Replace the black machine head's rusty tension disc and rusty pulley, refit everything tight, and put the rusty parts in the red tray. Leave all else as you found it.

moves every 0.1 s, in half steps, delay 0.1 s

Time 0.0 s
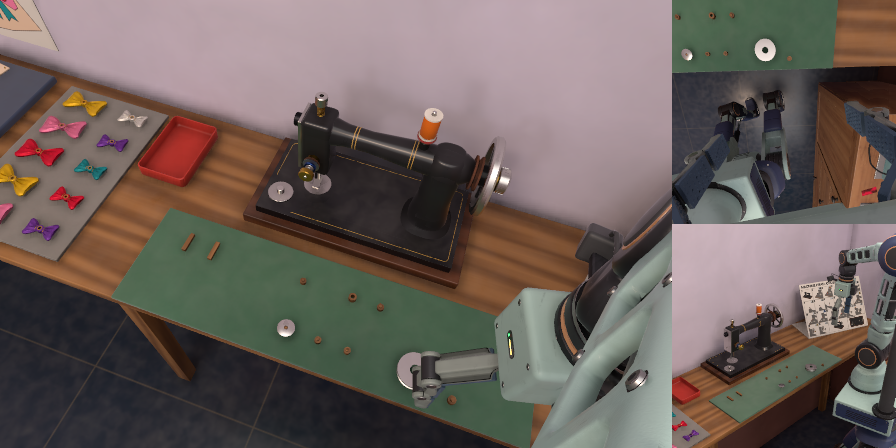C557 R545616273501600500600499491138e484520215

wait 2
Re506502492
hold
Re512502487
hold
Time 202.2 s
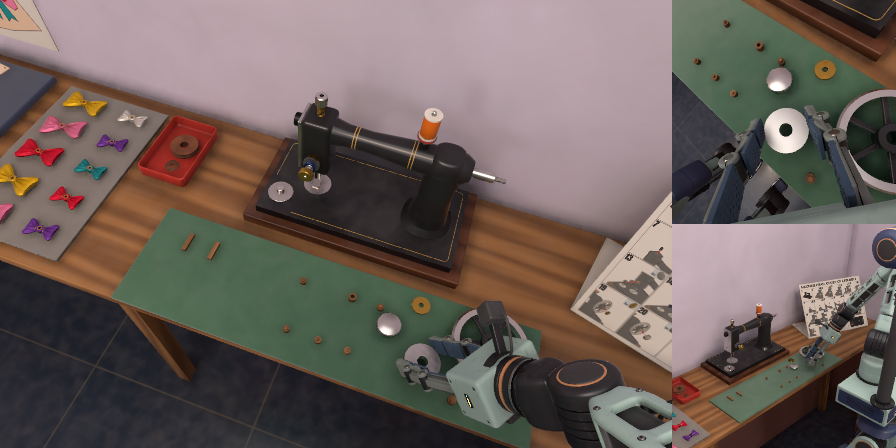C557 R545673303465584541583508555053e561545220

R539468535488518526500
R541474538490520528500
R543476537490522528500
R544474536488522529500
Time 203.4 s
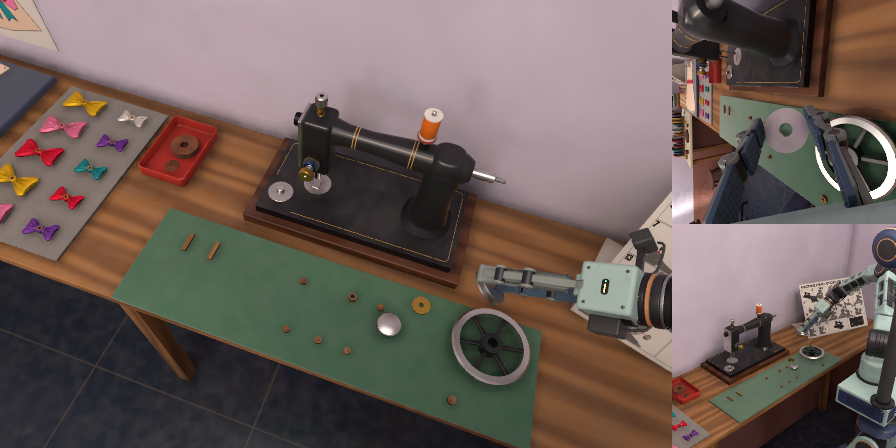C557 R574655327436563544571570504053e574564237

R536478538488520526500
R530480537490522528500
R523484536488522529500
R517486535488522529500
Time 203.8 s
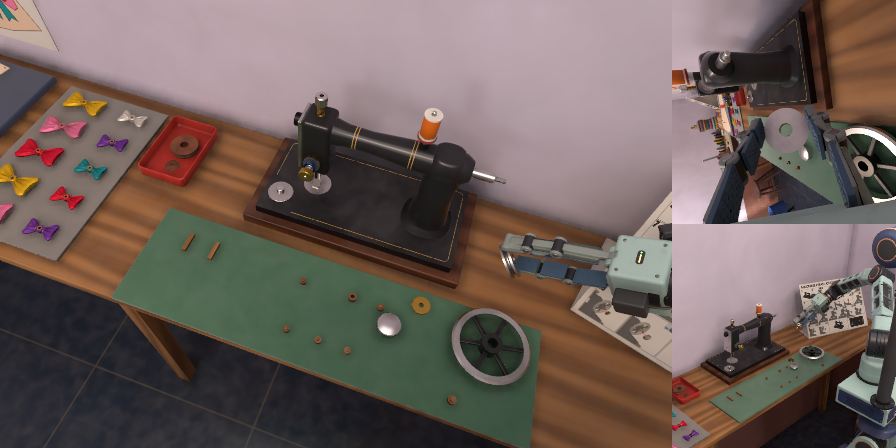C557 R580651335431553549554583486053e577573242

R513486536488522529500
R512488535488522529500
R512490535487520527500
R512490535487520527500
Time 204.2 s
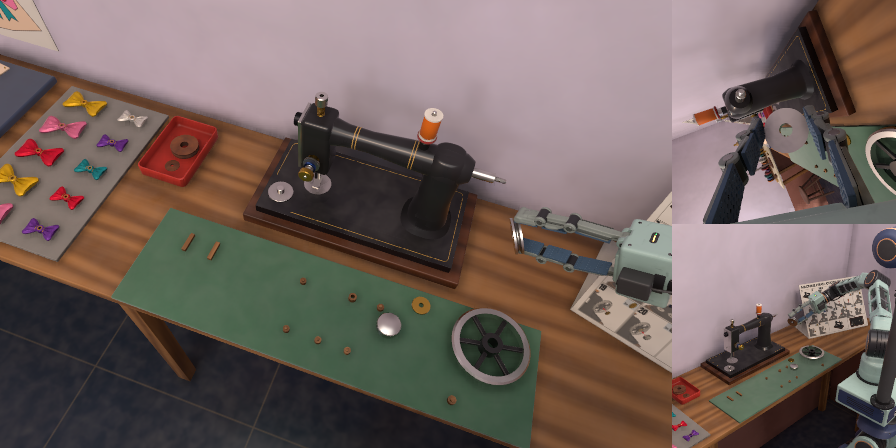C557 R583649343429542556531591471053e579580246

R512488535488522529500
R513488534490522528500
R512488535488520526500
R512488535488520526500
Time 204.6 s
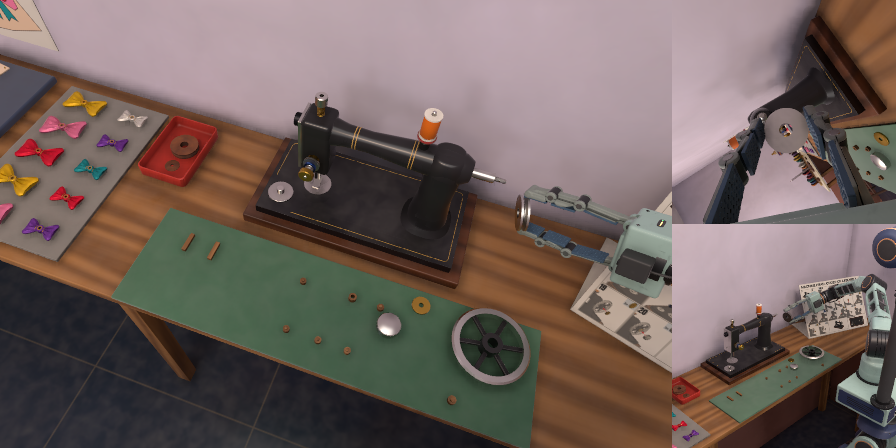C557 R586646351430533564506591459053e579585249

R511490530490520525500
R510490523491516521500
R507494518493512514500
R503496513495508510500
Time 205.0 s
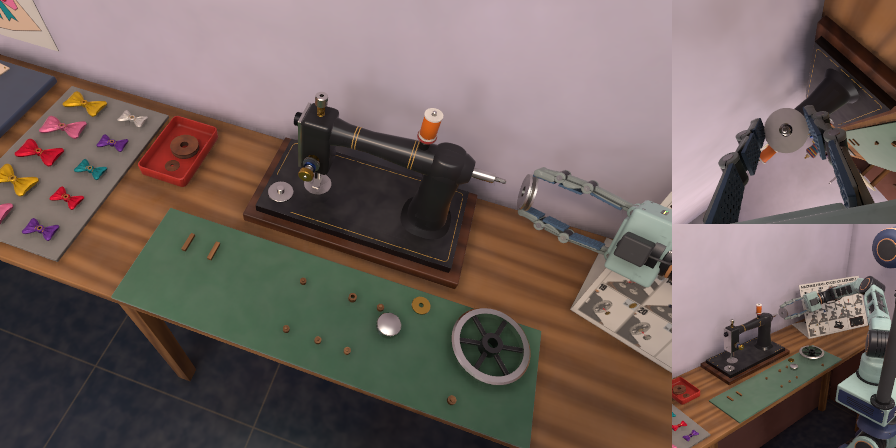C557 R588644356434527570486587453053e580587250

hold
hold
hold
R494500502
R484500506
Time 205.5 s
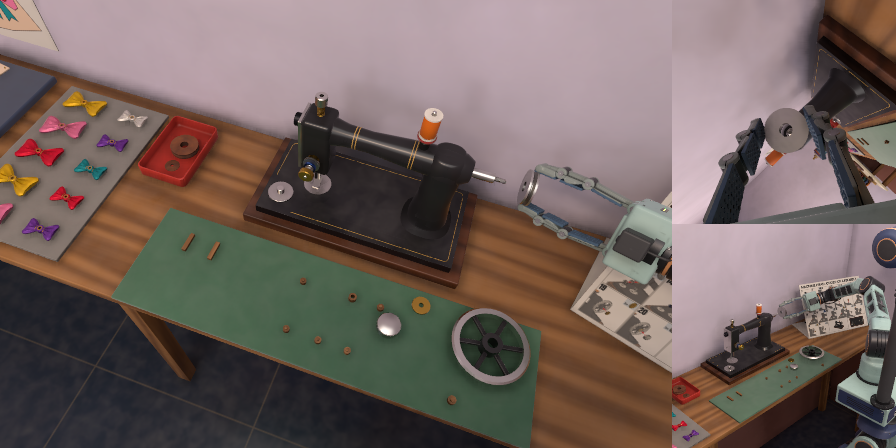C557 R588644357434526571484587453053e580587250

R471498509
R464498510
R462498512
R465498512
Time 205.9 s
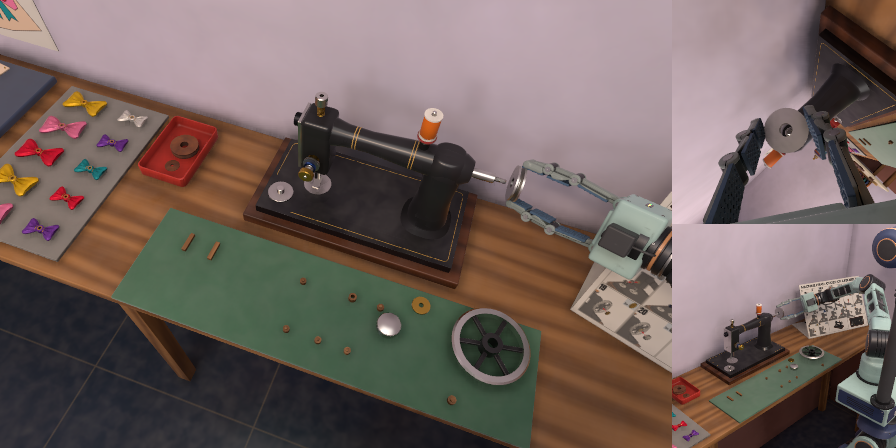C557 R581644359434526571484587453053e578583250

R473498508
R481500506
R489500502501500502500
hold
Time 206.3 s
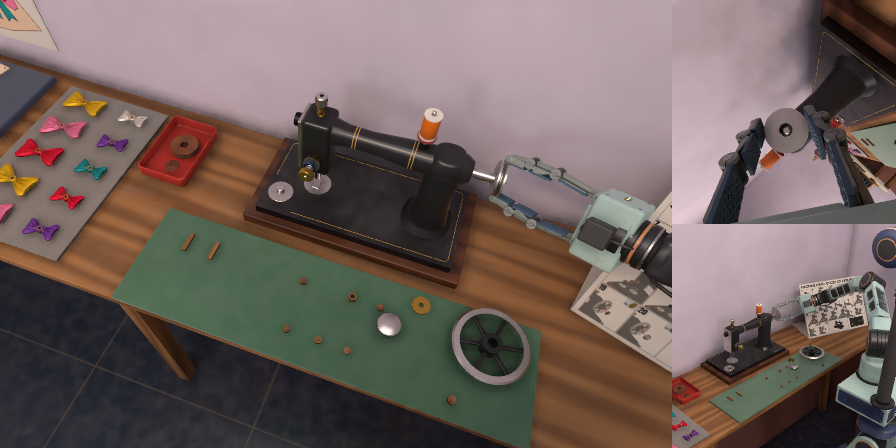C557 R577644361435526571484587453053e578581250

R490498504
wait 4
R490500504
R491500502
R491498502
hold
hold
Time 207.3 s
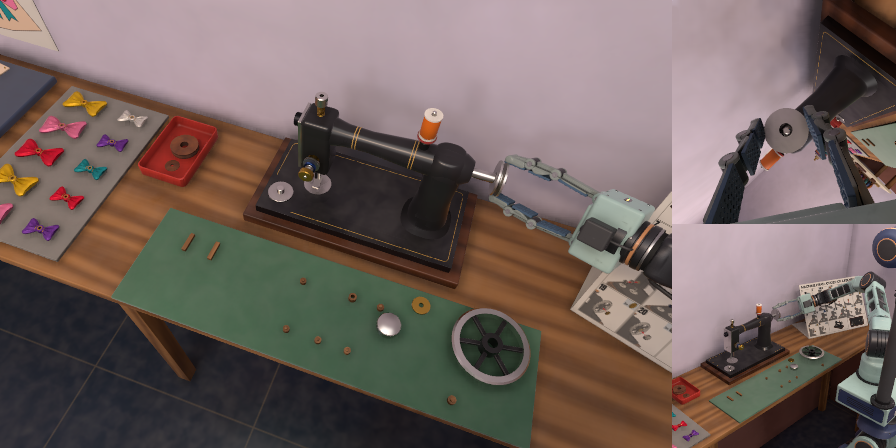C557 R577644361435526571484587453053e578581250

R491496502
R493496504
R494498505
hold
R493500504
R494502502
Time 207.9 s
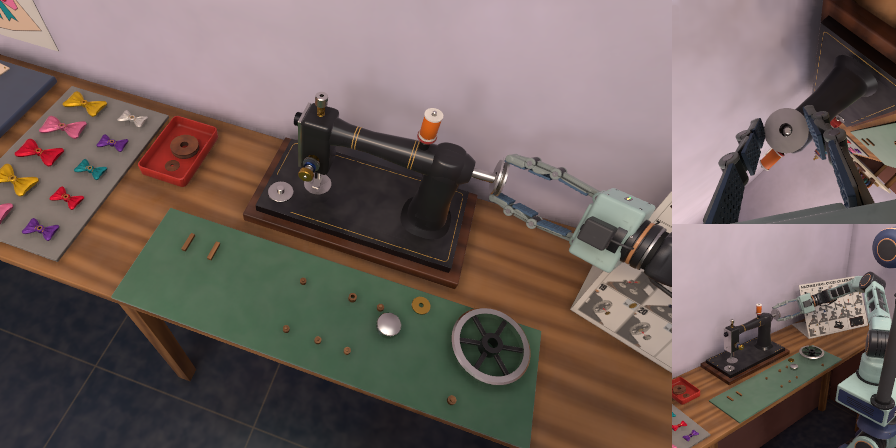C557 R577644361434526571484587453053e578582250

R493504501
hold
R492504499
R490502498
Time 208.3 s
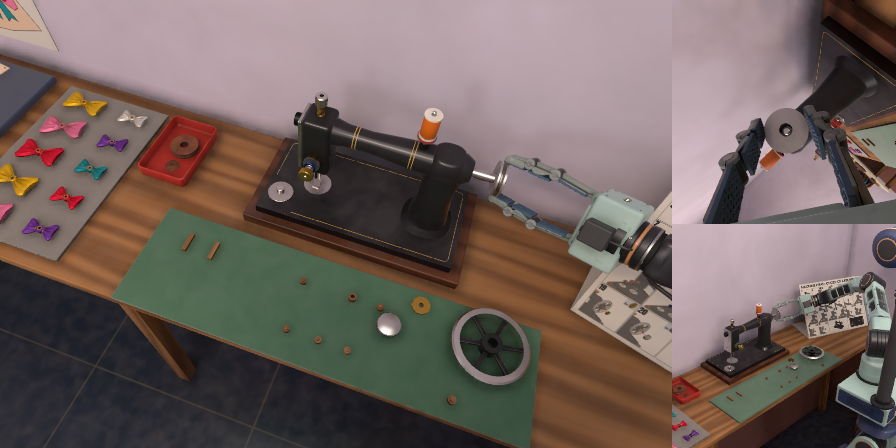C557 R577644361435526571483587453053e578582250

R493498498
R498500501
R501500502
R497500503
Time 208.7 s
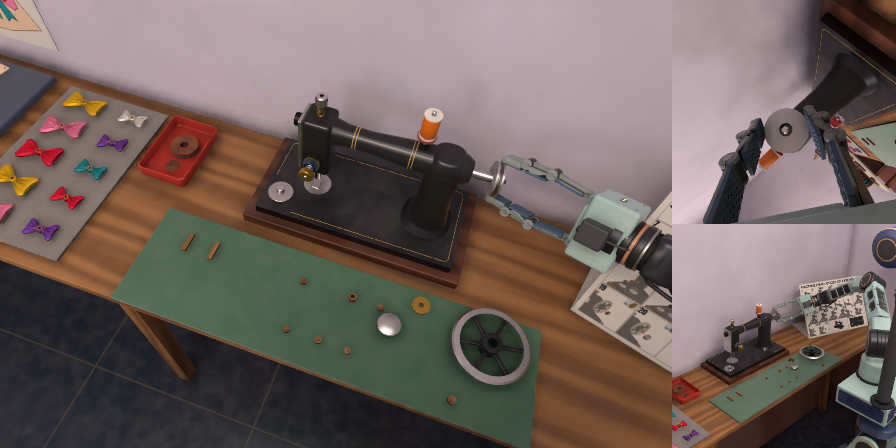C557 R576644361434526571483587453053e578582250

R494500502501502502500
R494500502
R496500501
R496500501500500503500
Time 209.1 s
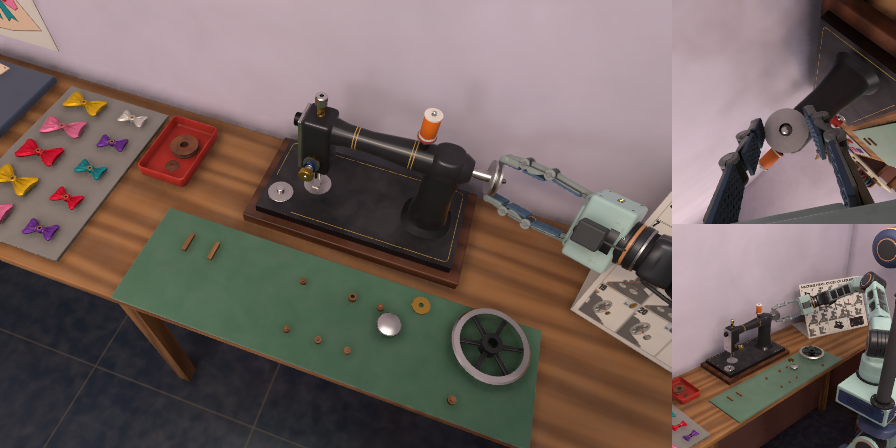C557 R575644361435525571482587454053e578581249

R494500502
hold
R494498502
R494498502
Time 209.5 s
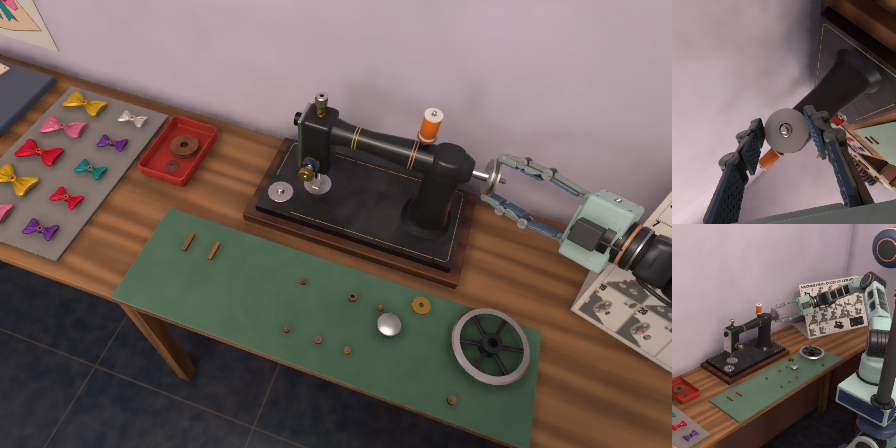C557 R574644361434524571481587454053e578581249

R494498502501500502500
R496500501
R497498503
R496498501
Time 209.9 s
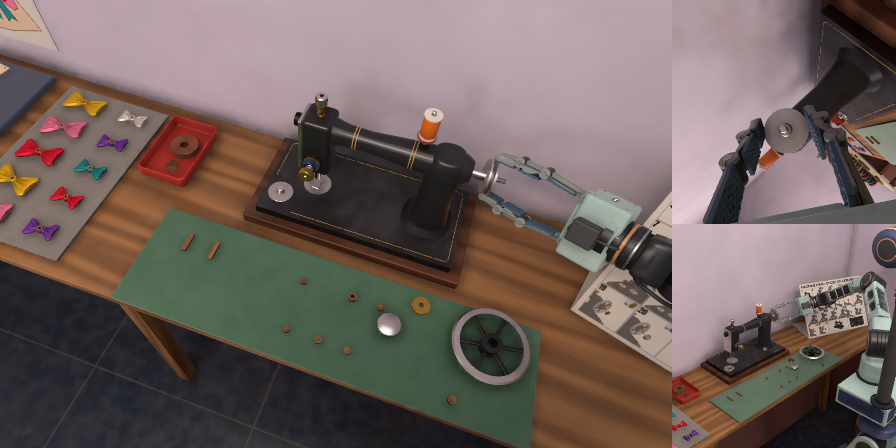C557 R573644362434523572481587454053e578581249

R496498501
R496500501501500502500
R498500501
R497498503
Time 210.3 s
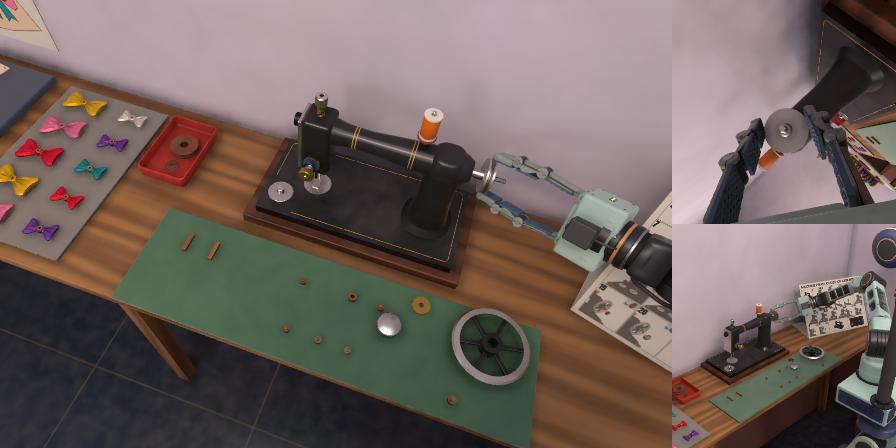C557 R572644362434523572481587454053e578581249

R496498501500502500500
R494498502
R494500502
R496500501500500503500
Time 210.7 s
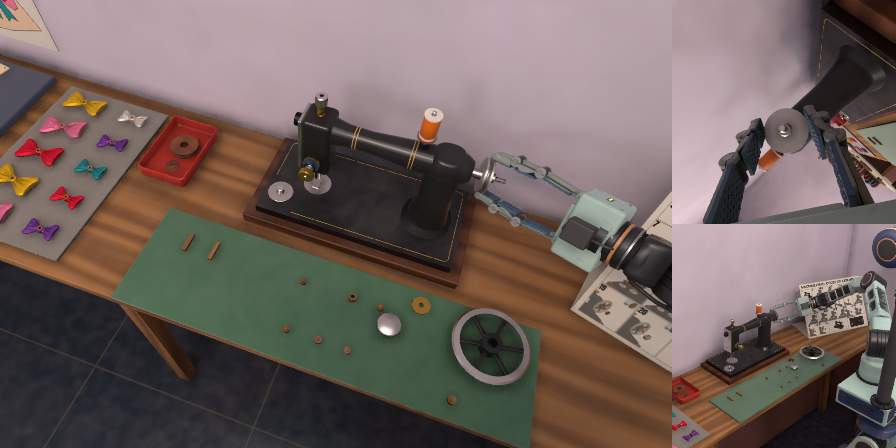C557 R572644362435523572481587455053e578581249

R496500501
hold
R498498501
R496498501501500502500
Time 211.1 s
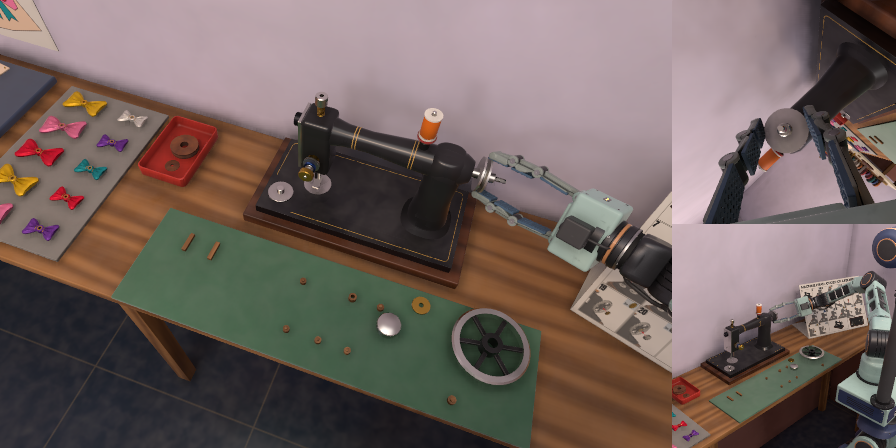C557 R571644363435523572480587454053e578581249

R494498502
R494498502
R496498501
hold
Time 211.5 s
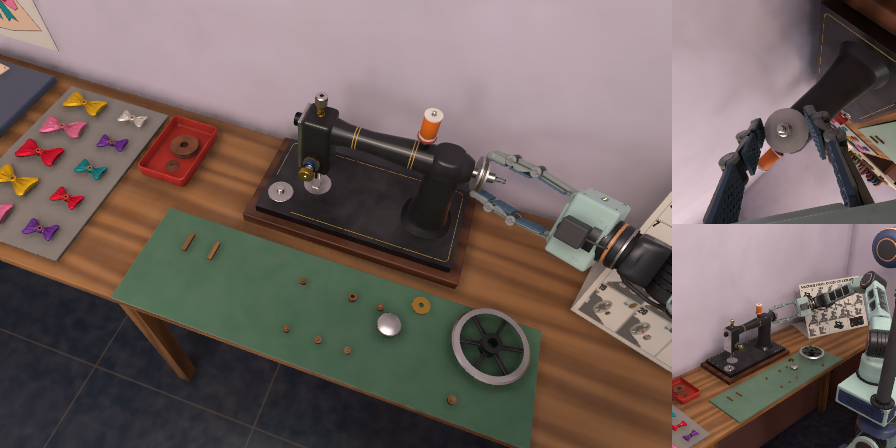C557 R570644363435522572479587455053e578581249

R497500500
R496500501501502502500
R494500502
R494498502
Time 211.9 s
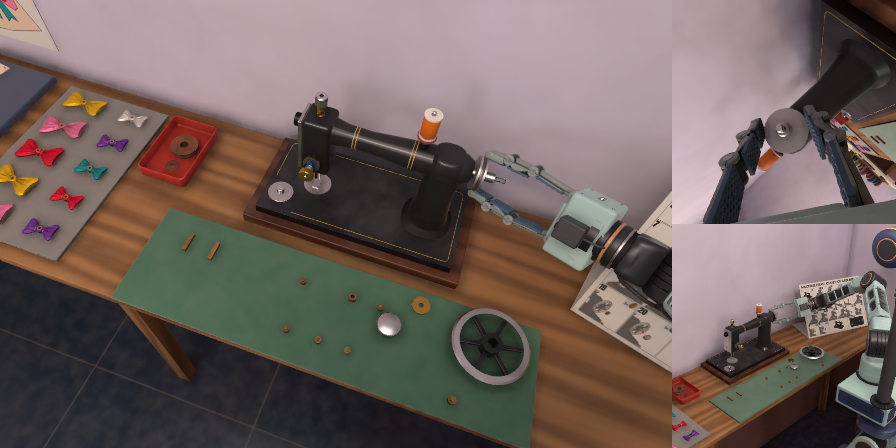C557 R569645363435521573478587456053e578581249

R494498502
R493500501
hold
R491500502
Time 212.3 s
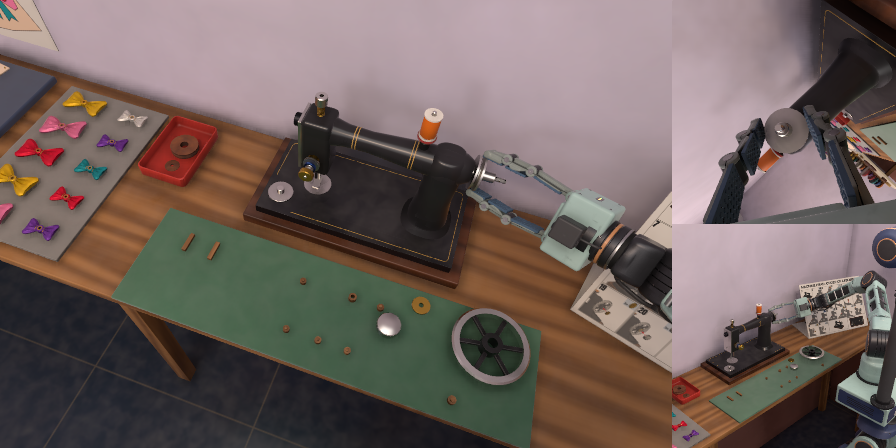C557 R569644363435521573478587456053e578580248

hold
hold
R490500504500500503500
hold
R491500502
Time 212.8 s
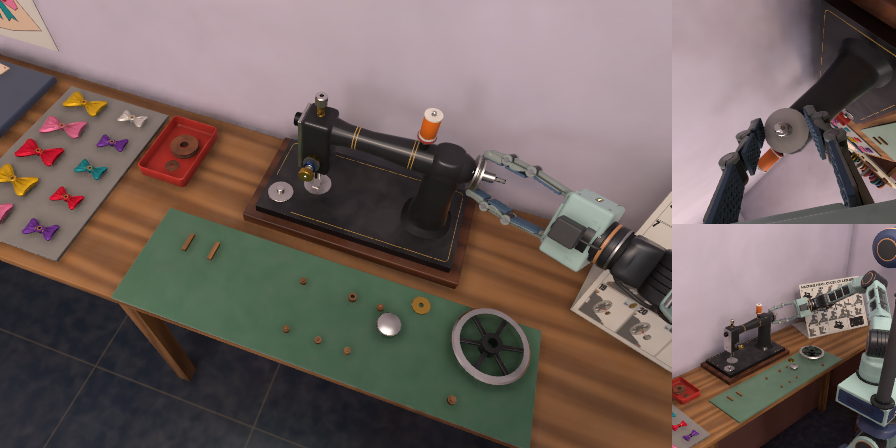C557 R569644363436521574478587455053e578580248

R498500501500500500500
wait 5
R496500501
R494500502
hold
hold
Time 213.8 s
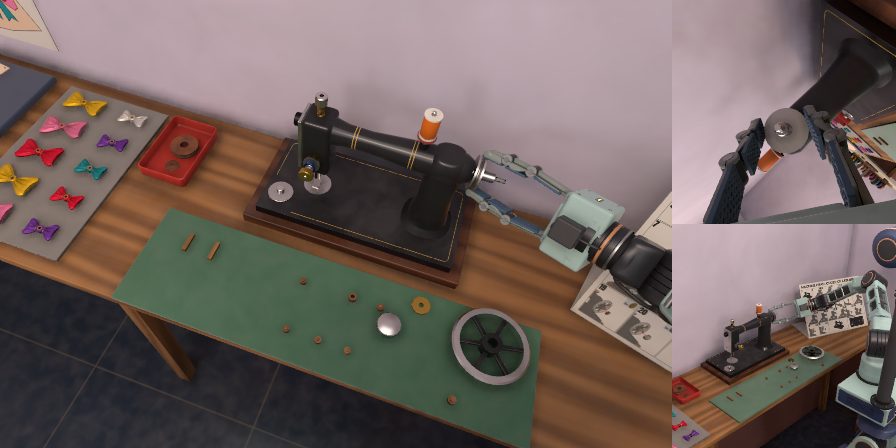C557 R569644363436522574478587455053e578580248

R494500502500500500514
R493500501500500500510
R494500502
hold
hold
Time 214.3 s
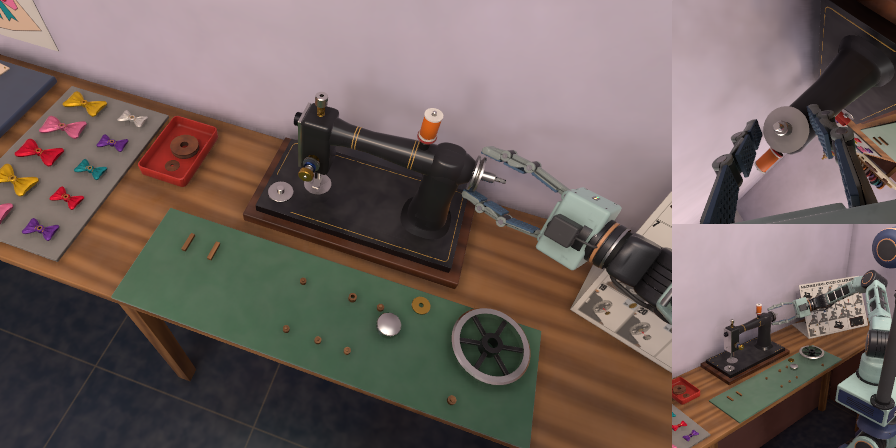C557 R568644364436522574478587455063e578579249

R509500495
R522500492
R541500486
R550502481
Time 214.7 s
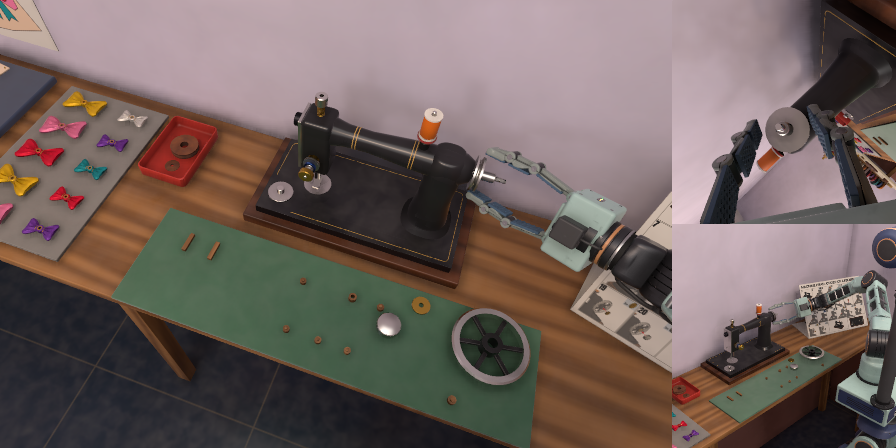C557 R571644362436522574478587455063e578581248

R554502474502496496500
R550504469505494490500
R538508467504492483500
R521510466506488479500
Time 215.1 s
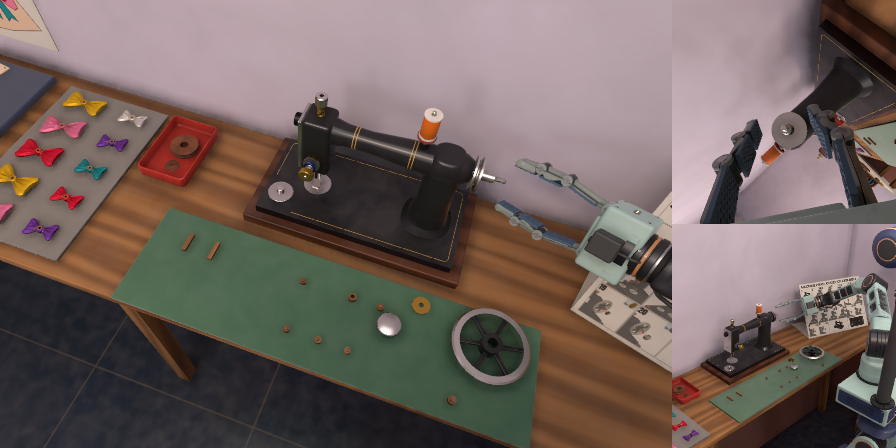C557 R582645356435524572484589456063e580584247

R507512465509484474500
R500516463508482469500
R496516461508482467500
R493516461509482468500
